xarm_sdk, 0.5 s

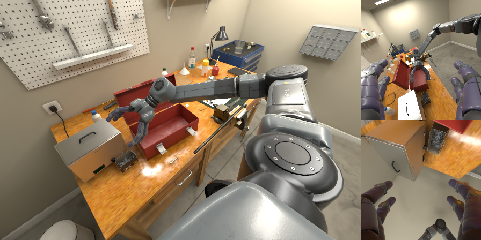R 597 -186 288, 26 75 -60, -90 -4 -44, 132, tips 22 -76 176, 22 75 176, -22 75 176, -22 -75 176. L 556 80 617, -17 -94 -29, -90 27 -34, 151, tips 22 88 176, 22 -88 176, -22 -88 176, -22 88 176. Camera 108 -59 776, 50 -51 -70, -71 -70 0
right.set_servo_cartesian([596.9, -186.3, 287.9, -144.1, 41.9, -61.5])
right.set_gripper_position(741)
right.move_thumb(22.1, -75.8, 176.1)
right.move_index(22.1, 75.3, 176.1)
right.move_middle(-22.1, 75.3, 176.1)
right.move_ring(-22.1, -75.3, 176.2)
left.set_servo_cartesian([555.6, 79.6, 616.8, -130.8, -63.3, -152.7])
left.set_gripper_position(850)
left.move_thumb(22.1, 87.6, 175.9)
left.move_index(22.1, -87.7, 175.8)
left.move_middle(-22.1, -87.7, 175.8)
left.move_ring(-22.1, 87.7, 175.8)

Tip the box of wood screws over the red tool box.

right.set_servo_cartesian([597.0, -139.3, 200.7, -150.1, 7.4, -34.7])
right.set_gripper_position(742)
right.move_thumb(22.1, -76.4, 176.2)
right.move_index(22.1, 75.0, 176.1)
right.move_middle(-22.1, 75.1, 176.1)
right.move_ring(-22.1, -75.2, 176.2)
left.set_servo_cartesian([555.2, 79.6, 617.1, -130.7, -63.3, -152.8])
